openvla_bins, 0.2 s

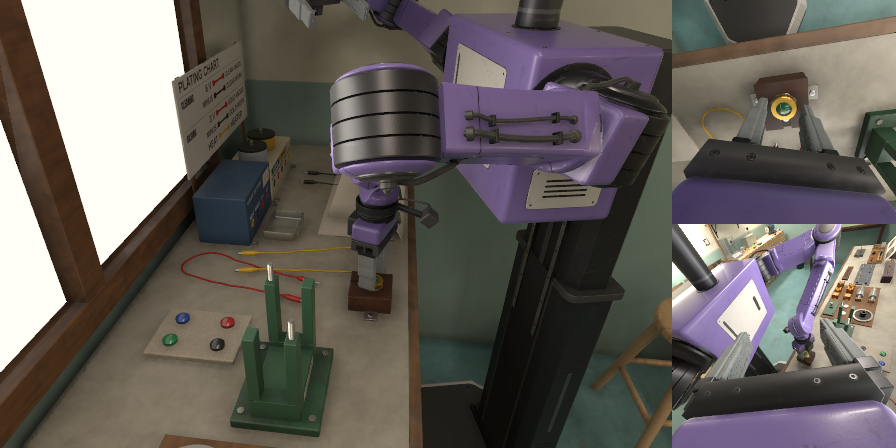R 1 -360 815, 45 72 -53, -89 28 -37, 94. L 67 90 858, 0 86 51, -44 46 -77, 45. Base. Camera 1377, 1 -86 -51

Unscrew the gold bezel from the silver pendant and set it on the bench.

128 128 128 128 128 128 255 128 130 129 128 166 151 122 128 128 128
